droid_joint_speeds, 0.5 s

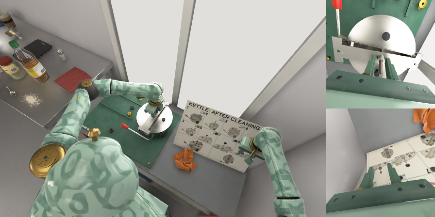R joints 84 55 -73 89 119 -116 70, 530 -358 177, 2 -1 -100, -1 100 -1, 38. L joints 95 30 -99 87 117 -96 -4, 530 148 127, -1 0 -100, 100 -1 -1, 27. Torso joints 308. Base. Camera 120 -118 966, 47 24 -85, 50 -87 2

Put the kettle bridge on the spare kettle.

[0.00, 0.01, 0.00, 0.02, 0.00, 0.00, 0.01, 0.66, 0.05, 0.02, 0.01, 0.05, 0.06, -0.04, 0.03, 0.67, 0.000, 0.000, 0.000, 0.000]
